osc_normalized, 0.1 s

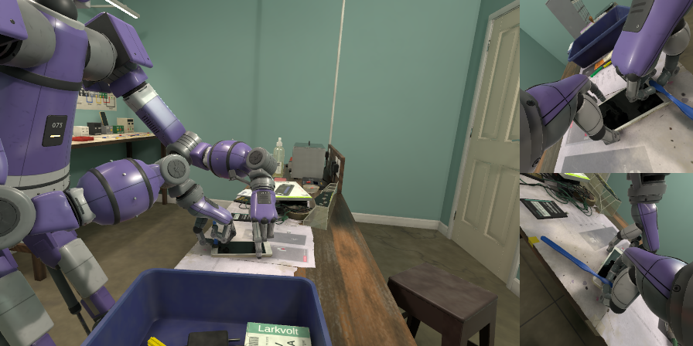R 402 67 7, 0 0 -100, 92 39 0, 1, tips 18 37 106, 18 59 107, 6 45 62, -10 43 56. L 503 89 14, 1 -1 -100, -26 96 -1, 47, tips 15 -4 124, 15 -89 125, 6 -45 63, -10 -43 55. Base. Camera 598 -549 329, -15 97 -20, 99 16 5

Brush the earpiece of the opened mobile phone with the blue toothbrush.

[0.000, 0.000, 0.000, 0.000, 0.000, 0.000, 0.99, 0.000, 0.000, 0.000, 0.000, 0.000, 0.000, 0.000, 0.000, 0.000, 0.000, 0.000, 0.000, 0.000, 0.000, 0.000, 0.000, 0.000, 0.000, 0.33, 0.000, 0.000, 0.000, 0.000, 0.000, 0.000, 0.000, 0.000, 0.000, 0.000, 0.000, 0.000, 0.000, 0.000, 0.000]
